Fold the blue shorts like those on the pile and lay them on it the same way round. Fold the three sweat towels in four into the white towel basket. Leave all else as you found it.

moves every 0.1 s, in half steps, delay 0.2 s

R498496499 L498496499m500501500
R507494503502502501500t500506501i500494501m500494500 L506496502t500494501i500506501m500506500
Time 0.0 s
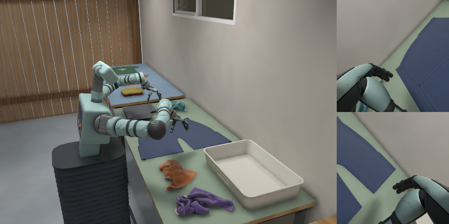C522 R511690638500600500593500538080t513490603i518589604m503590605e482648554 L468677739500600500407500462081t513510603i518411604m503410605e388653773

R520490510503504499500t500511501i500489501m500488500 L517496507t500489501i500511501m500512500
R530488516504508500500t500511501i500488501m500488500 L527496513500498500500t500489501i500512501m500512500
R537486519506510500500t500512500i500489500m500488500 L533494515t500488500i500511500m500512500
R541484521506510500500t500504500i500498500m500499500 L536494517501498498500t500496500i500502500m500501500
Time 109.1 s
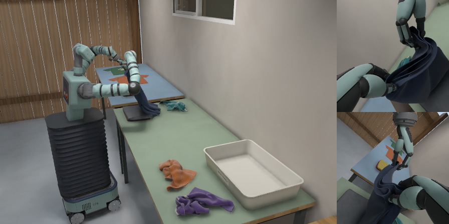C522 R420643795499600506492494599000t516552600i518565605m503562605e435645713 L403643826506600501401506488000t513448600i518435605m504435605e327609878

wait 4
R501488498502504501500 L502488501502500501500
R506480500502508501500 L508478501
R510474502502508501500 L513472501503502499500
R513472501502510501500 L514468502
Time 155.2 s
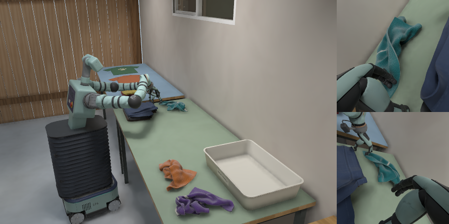C522 R465688781500600500568500573070t512497605i518581606m504581605e437663693 L465730861504600500400504504045t513491605i518434605m503433605e367690865

Lt500496500i500505500m500505500
Lt500496500i500505500
Lt500496500i500505500m500505500
Lt500496500i500505500m500505500
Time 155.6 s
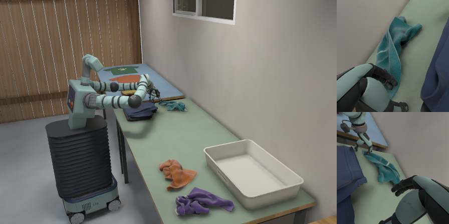C522 R465688781500600500568500573070t512497605i518581606m504581605e437663693 L466730861504600500400504504036t513486605i518438605m503437605e367690865

Lt500495500i500505500
Lt500495500i500505500m500504500
Lt500495500i500506500m500504500
L496502500t500495500i500506500m500504501
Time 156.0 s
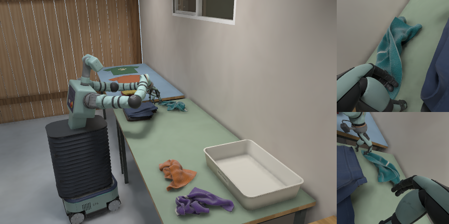C522 R465688781500600500568500573070t512497605i518581606m504581605e437663693 L466730861504600500400504504027t513481605i518442606m503441605e367690865

Lt500495500i500506500m500504501
Lt500495500i500507500m500505500
Lt500495500i500507500m500506500
Lt499495500i500508499m500506500
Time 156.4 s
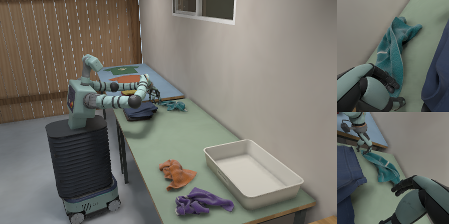C522 R465688781500600500568500573070t512497605i518581606m504581605e437663693 L466730861504600500400504504017t513476605i518447606m504445606e367690865

Lt499495500i500508499m500505500
Lt500495500i500508499m500506500
L496502500t500495500i500506499m500505500
Lt500494500i500506499m500505500
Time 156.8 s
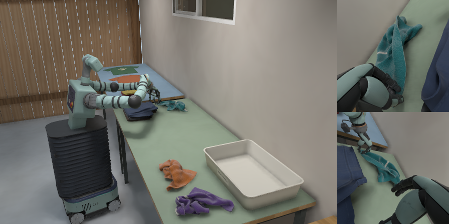C522 R465688781500600500568500573070t512497605i518581606m504581605e437663693 L466730861504600500400504504004t512470605i518455606m504452605e367690865

Lt500494500m500506500
Lt500493499
Lt500492499m500500499
Lt501486495i498506498m500504498
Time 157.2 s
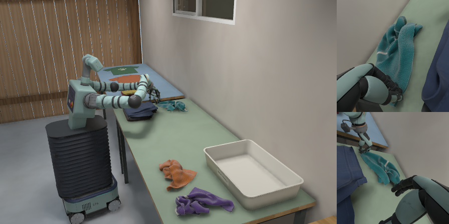C522 R465688781500600500568500573070t512497605i518581606m504581605e437663693 L466730861504600500400504504000t513467606i519460605m503457606e367690865

Lt502475489i497513494m501508496
Lt504466482i496520489m501512494
Li497521488
hold
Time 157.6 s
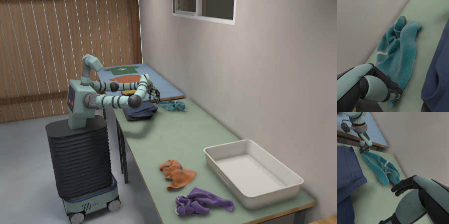C522 R465688781500600500568500573070t512497605i518581606m504581605e437663693 L465730861504600500400504504000t511461604i518459605m504459604e367690865

Lt505473485
L496502500
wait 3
R507500509500502500500t500504500i500496500m500495500 L496494500t505477488i498515492m500507497
R518504520501504498500 L496488500t503498498i500496500m500492501
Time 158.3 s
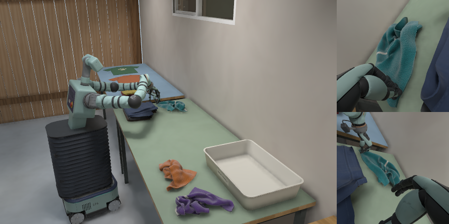C522 R465688781500600500568500573070t512497605i518581606m504581605e437663693 L465730861504600500400504504000t511458604i518461604m504460604e367690865

R524508527503506497500t500504500i500496500 L497482501t502526502i502475503m500472503
R525510528503506497500t500501500i500501500m500499500 L497480501499500497500t502534502i500465501m500467501
R527512530502506496500t500508500i500496500m500497500 L496482498t502536502i500472501m501474500
R528514533502506496500t500501500i500499500m500499500 L496486498t500523499i499482498m501486498
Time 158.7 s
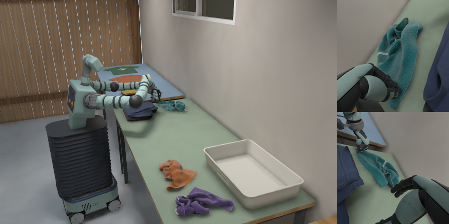C522 R469689785501600501570499571063t513501605i518577606m504576605e439664697 L466728861504600500400504504000t511460603i518456605m502453605e367689865

R531518534503508497500t500505500i500496500m500498500 L497490501
R533520535503508497500t500498500i500500499m500501500 L497492501t500505499
R531524536504508495500 L497492501
R529526535502510494500i500501500 L497490503
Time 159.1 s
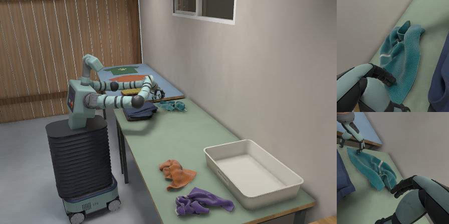C522 R476693792502600502574497568057t513505605i518575606m504575605e441668705 L466726861505600500400505504056t512494605i518426605m503426605e367688866

R530528534502510494500 L497492503
R530528534504508495500 L497494501
R526530532503508497500 L498496499
R524532531503508497500
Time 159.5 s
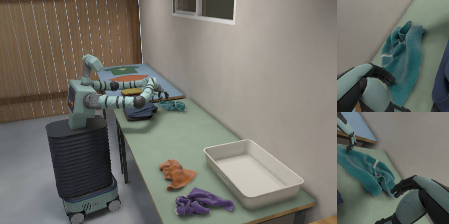C522 R483699801505600504578494562059t513504605i518575605m504575605e442672714 L466725862505600500400505503059t512496604i518425605m503425605e367687866

R523534529502506496500
R522536526502506496500
R518536525501506498500
R514536523501504498500
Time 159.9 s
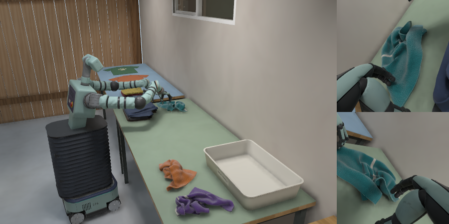C522 R490707808507600505581492558059t513503605i518575605m504575605e441676722 L466725862505600500400505504059t512496604i518425605m503425605e367687866

R513534520501504498500 L496498498
R511532515501504498500
R510528513501504498500 L496498498
R506524511 L496498498
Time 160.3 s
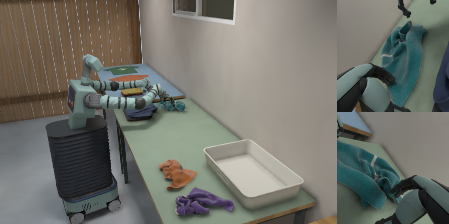C522 R494716813508600505583491555059t513503605i518575605m504575605e440680730 L466725862505600500400505504059t512496604i518425605m503425605e367687866

R501512507503502499500
hold
R496496498501500498500
hold
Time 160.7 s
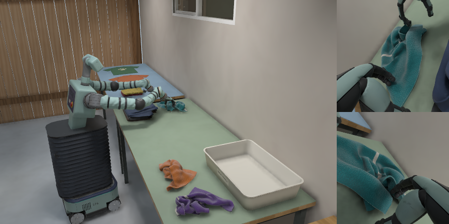C522 R496722816508600505584490553059t513503605i518575605m504575605e439683734 L466725862505600500400505504059t512496604i518425605m503425605e367687866

L496498498
R497502497 L496502498
R497508497 L496506498
R494508498 L496506498
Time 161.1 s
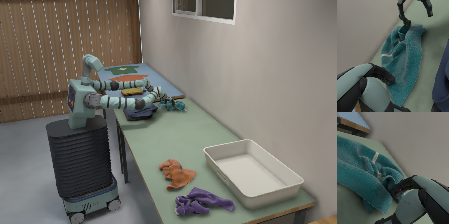C522 R496722816509599506584489553059t513503605i518575605m504575605e439683734 L466725862505600500400505504059t512496604i518425605m503425605e367688866

R494506498 L496506498
R495504496 L496508498
R495506496 L496510498
R494508498 L496508498
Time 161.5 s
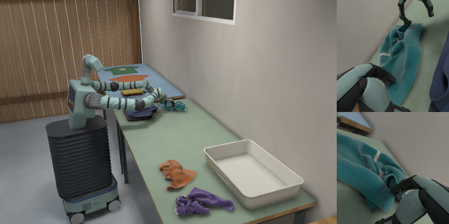C522 R495724816509599506584489553059t513503605i518575605m504575605e439684733 L466727862505600500400505504059t512496604i518425605m503425605e367689866

R494506498 L496504498
L496500498
L496498498
R498498499 L496500498
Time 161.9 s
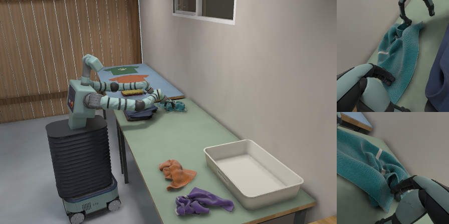C522 R495726815509599506584489553059t513503605i518575605m504575605e438685733 L466730862505600500400505504059t512496604i518425605m503425605e367690865

R498502499
R498502499
R498502499 L496500498
R498502499 Lm500500501
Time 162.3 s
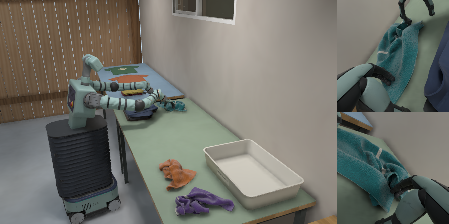C522 R495727815509599506584489553059t513503605i518575605m504575605e438686733 L466730862505600500400505504059t512496604i518425605m503425605e367690865

R498502499 L496502498
Lt501500500i499501501
hold
hold
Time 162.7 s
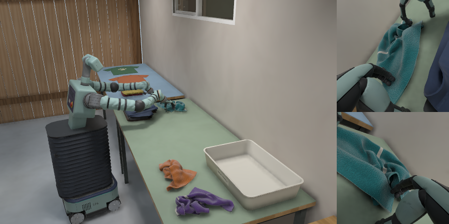C522 R495728815509599506584489553059t513503605i518575605m504575605e438686733 L466730862505600500400505504059t512496604i518425605m503425605e367690865

hold
R496498498
R496506500
R495512502 L498500499i500501499
R495508502
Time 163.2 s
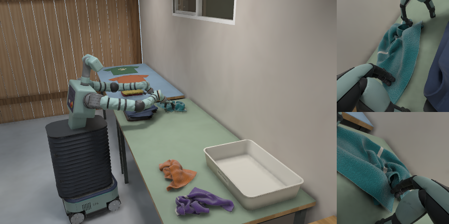C522 R495728815509599506584489553059t513503605i518575605m504575605e438686733 L466730862505600500400505504059t512496604i517425606m503425606e367690865

R496506500
hold
L496502498i500499500
R498504499t502499500 Lm500500499
Ri501499500 L498502499
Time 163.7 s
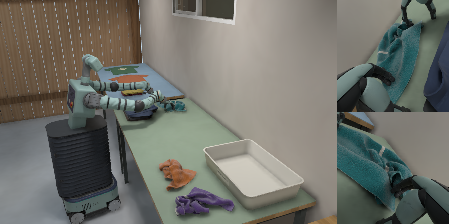C522 R494729816509599506584490553059t511504605i517575605m504575605e438687733 L466730862505600500400505503058t513496604i517426605m503425606e367690865

Rt503499500 Lt500501500
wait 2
Rt502504500i500495500m500495500 Lt500494500i500506500m500505500
R498502499t501505500 Lm500505501
Ri500495500m500495500 Li500506500m500505501
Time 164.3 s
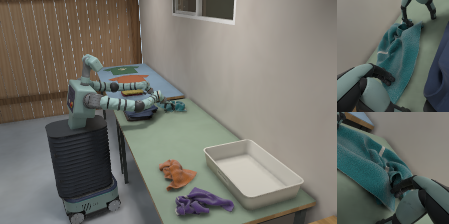C522 R495729816509599506584490553059t512504605i518575605m504575605e438687734 L466730862505600500400505504059t513496604i517425605m503425605e367690865

R498502499t501505500i500495500m500495500 Lt500494500i500506500m500505500
Rt501505500i500495500m500495500 Lt500495500i500505500m500505500
Rt501505500i500495500m500495500 Lt500495500i500505500m500505500
Rt500505500i500495500m500495500 Lt500495500i500505500m500505500
